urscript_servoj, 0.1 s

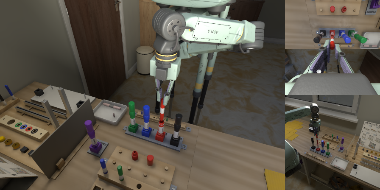R joints -83 112 67 110 60 102 133, 602 148 978, 0 0 -100, 21 -98 0, 13. Torso joints 562. Base. Camera 1020 357 1355, -64 -46 -62, -57 82 -2
servoj([-1.4453, 1.9607, 1.1667, 1.9140, 1.0548, 1.7879, 2.3263])
rq_move(228)
set_torso([0.562])
set_base([0.000, 0.000, 0.0000])

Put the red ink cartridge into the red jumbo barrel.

servoj([-1.4467, 1.9510, 1.1762, 1.9267, 1.0653, 1.7782, 2.3226])
rq_move(255)
